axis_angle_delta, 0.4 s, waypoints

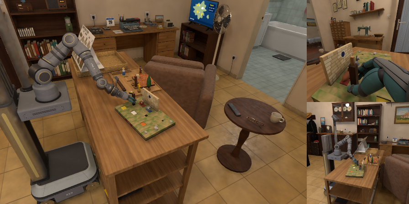R 542 -238 67, 74 13 -66, 21 -98 5, 25, tips 13 21 105, 18 59 106, 4 59 106. Base. Camera 192 -1170 752, 39 72 -58, 89 -45 4

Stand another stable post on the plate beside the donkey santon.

position: -0.6 -0.1 0.6; gripper: 2.6; thumb: 0.0 -0.1 -0.1; index: 0.0 0.1 0.0; middle: 0.0 0.1 0.0
base: 0.0 0.0 0.0
